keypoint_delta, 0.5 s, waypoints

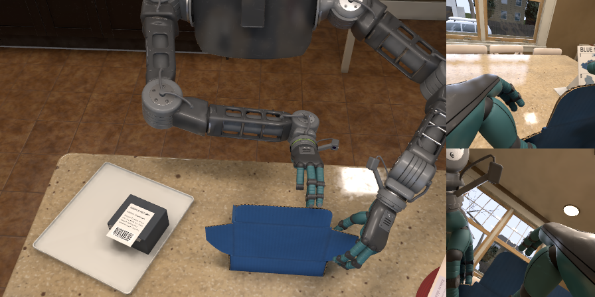R 179 874 638, -7 51 -86, -3 -86 -51, 83, tips 15 -2 124, 24 96 125, 7 96 125, -10 40 66. L 240 947 577, -64 77 6, 9 0 100, 63, tips 15 -8 124, 24 -85 125, 7 -86 125, -10 -40 66. Base. Camera 1150, -1 74 68, 100 2 0

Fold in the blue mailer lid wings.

R499521496501504503501496498t500500500i500500500m500500500r500501499 L500500500t500500500i500500500m500500500r500500501 B500500500
